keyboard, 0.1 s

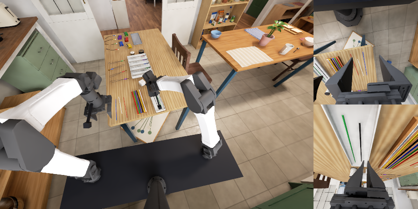R -32 646 480, -18 84 52, -96 -2 -29, 9. L -293 530 244, -3 100 2, -98 -2 -20, 75. Camera 692, 0 85 53, 100 0 0

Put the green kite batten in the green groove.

R> d13 f4 w2
